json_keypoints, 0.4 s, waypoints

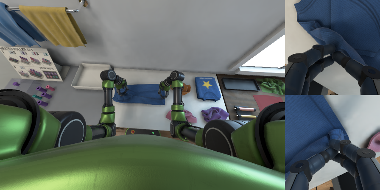R 420 -155 835, -43 0 -90, -45 -87 21, 0, tips 0 1 143, 12 2 146, -12 1 146. L 420 183 868, -27 1 -96, 55 -82 -16, 0, tips 0 8 144, 12 -4 146, -12 -3 147. Base. Head 3 66. Camera 93 3 1600, 41 2 -91, 5 -100 0
{"right": {"points": [472.4, -155.4, 942.9, 424.8, -146.4, 832.6, 415.9, -163.7, 836.9], "thumb": [0.0, 0.9, 143.1], "index": [11.5, 2.4, 145.7], "middle": [-11.5, 1.4, 145.5]}, "left": {"points": [452.1, 181.9, 983.8, 425.8, 174.5, 866.5, 414.8, 190.9, 869.6], "thumb": [0.0, 8.0, 144.3], "index": [11.5, -4.3, 145.9], "middle": [-11.5, -3.3, 146.7]}, "base": [0.0, 0.0, 0.000], "head": [0.049, 1.151]}

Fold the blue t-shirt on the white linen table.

{"right": {"points": [509.6, -156.2, 918.0, 444.1, -147.2, 817.4, 435.6, -164.3, 823.4], "thumb": [0.0, 21.4, 129.7], "index": [11.5, -15.4, 136.2], "middle": [-11.5, -15.8, 135.8]}, "left": {"points": [509.5, 183.8, 941.7, 456.6, 176.3, 833.8, 446.0, 192.7, 839.8], "thumb": [0.0, -15.7, 130.5], "index": [11.5, 14.0, 136.0], "middle": [-11.5, 16.7, 135.5]}, "base": [-0.5, 0.0, 0.000]}
